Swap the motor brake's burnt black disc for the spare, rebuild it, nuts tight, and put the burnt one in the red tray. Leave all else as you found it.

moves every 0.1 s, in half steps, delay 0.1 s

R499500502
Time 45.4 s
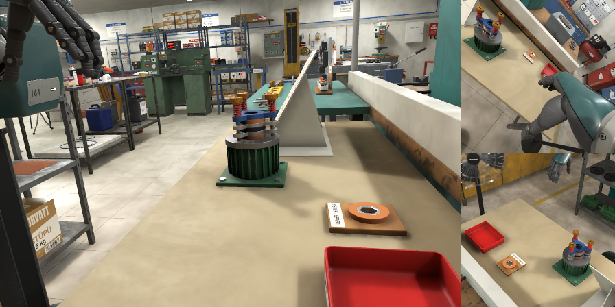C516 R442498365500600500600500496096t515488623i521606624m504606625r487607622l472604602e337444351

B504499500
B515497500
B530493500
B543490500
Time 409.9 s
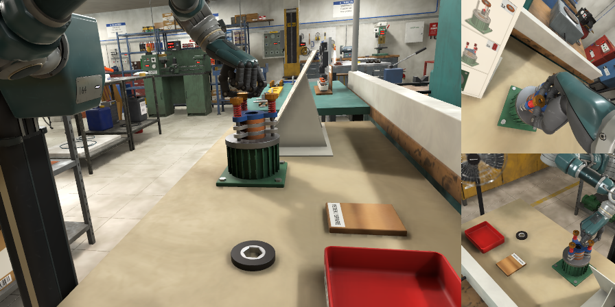C516 R506521440500600501589500454009t516530606i518564607m506543567r490540560l479539554e473457371

R499498502498552499500
R501498504500552500500m500500497r500501498l500501498e514484545
R501498503500534500500
R500498500498516499500
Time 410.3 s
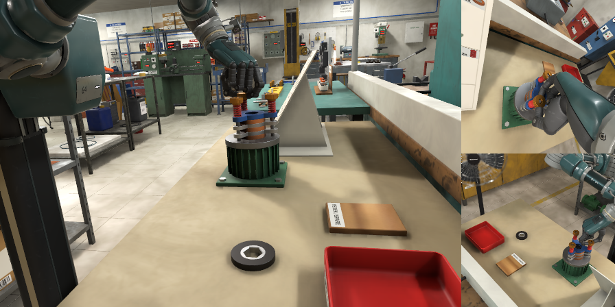C516 R506522440500600501571500429008t512531606i518564607m506543564r490541557l479540552e476455379

Rt510528483m500501499r499501499l500501499
hold
R500498500500504500500
R500498500500516500500t511528482m500501500r500502499l500501500e498482516
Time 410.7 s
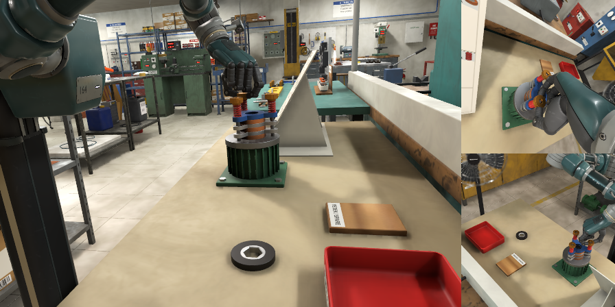C516 R506522440500600500569500428008t512531606i519564607m506544563r490541557l478541551e476455379

R500498500500528500500e498470531
R502498501498524499500
hold
R500498500500506500500
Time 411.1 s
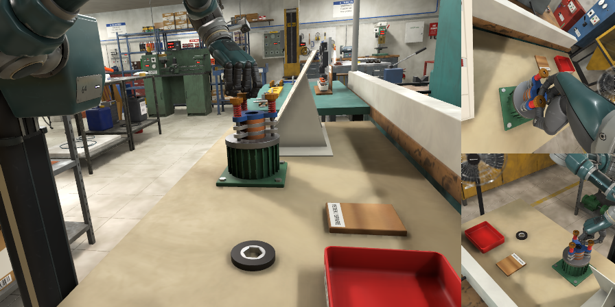C516 R506522440500600500560500420008t511531606i519564607m506545563r490543556l478542551e476451383

hold
hold
R499498497500484500500t510522487i503478487
R498498495500466500500t504508497i501491497
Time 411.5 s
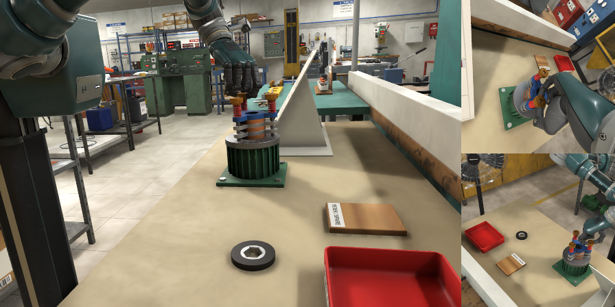C516 R506522440500600500563500422008t511531606i519564607m506545563r490543556l478542551e476451382

R498498495500466500500t500499500i499500500
R499500497500476500500i499501500
R499500497500488500500t498499499i500501499
Rt498498499i500501499
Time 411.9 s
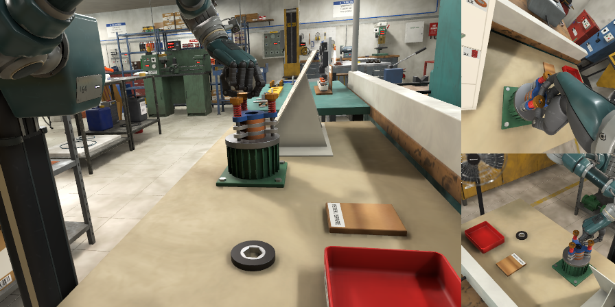C516 R506521440500600501576500435012t512528607i519566608m506545563r490543556l478542551e474451377

Rt499495500i500505499m500499502r500499501l500499501
Rt502492499i498507500m500499505r500499502l500500503
R497500503t505493500i498505501m500498507r500498506l500499504
R497496503t505497500m500499507r500499504l501497504
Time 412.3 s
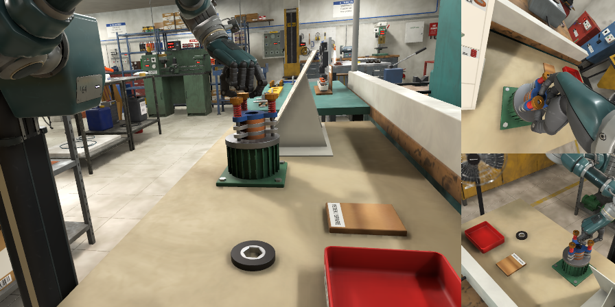C516 R506521439500600501576500435022t513520606i517572607m506544568r490542559l478541554e474451377

R497472503t503501500m500500506r500499507l501498505
R500448500500496500500t502502500l501499504e481474493
R515446488500484500500r500499503l501500502
R532462475499466502500m500500501r500500501l500500501
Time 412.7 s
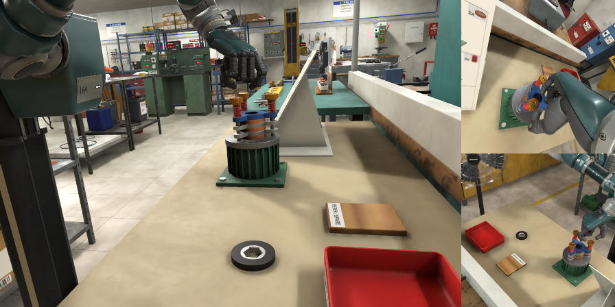C516 R507514438500600500579500439022t516521606i517573608m506544574r490540565l479539559e471447375

R539484469499436502500r500500501l500500501
R533498473500406500500e455536399
R522502480501392498500e448548397
R515502488501390498500e448552407
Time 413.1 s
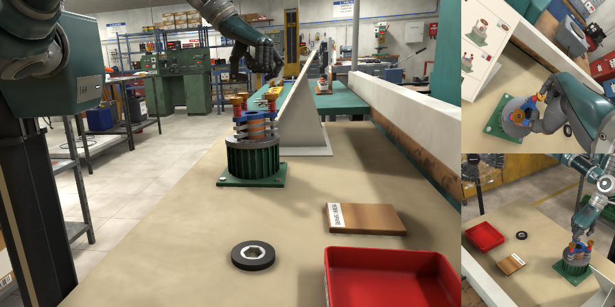C516 R514512433499600500600501492021t517522606i517573608m506543574r490540566l478539560e462453357

R511504493503396499500e457552430
R508504494503404499500
R508504494503412499500
R508504496502414501500
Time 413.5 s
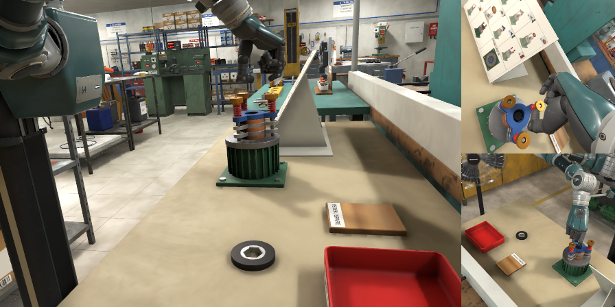C516 R517512431500600499582500558021t517522606i517573608m506543574r490540566l478539560e456463345

R508504496502414501500e510564489
R508504496502408501500e530590504
R506504494502402501500e540594518
R506506494502396501500
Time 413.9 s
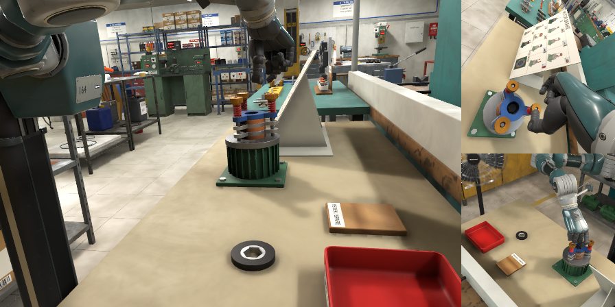C516 R519513429499600500530500595021t517522606i517573608m506543574r490540566l478539560e461478346

R506506496500392500500
R508512496500390500500
R508520496500394500500e559506578
R505520498500424500500e541496559
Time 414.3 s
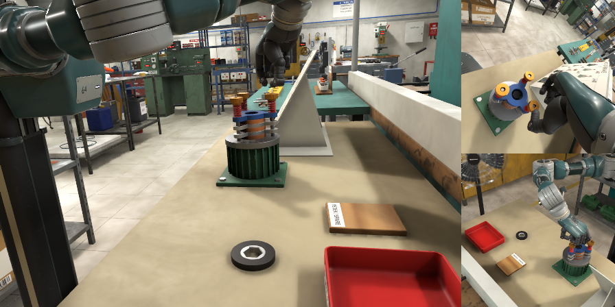C516 R521516428500600501456499590021t517522606i517573608m506543574r490540566l478539560e473484359

R500510500498464499500
R498502499498490499500
R497500501
hold
